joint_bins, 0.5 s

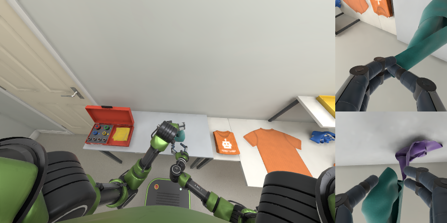R joints -57 -21 98 -69 -80 -10, 407 -46 103, 83 25 -50, -29 96 0, 42, tips 0 -30 146, 12 29 147, -12 29 147. L joints -39 -3 133 -22 -103 -50, 452 -55 336, 53 -61 -59, 22 77 -60, 0, tips 0 2 145, 12 0 146, -12 -2 147. Torso joints 754. Base. Camera 105 6 951, 59 5 -81, 8 -100 0

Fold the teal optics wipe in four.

130 128 127 127 131 128 85 128 128 128 128 128 128 128 128 128 128 128 128 128 128 128 0 128 128 128 128 128 128 128 128 128 128 128 128 128
